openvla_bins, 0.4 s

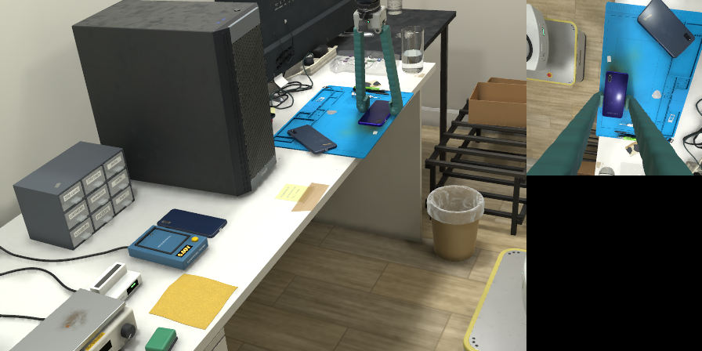R 350 -213 2150, 18 80 57, -88 -13 46, 72. Camera 922, -11 -87 -48

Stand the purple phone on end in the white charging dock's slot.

127 123 125 129 129 128 84
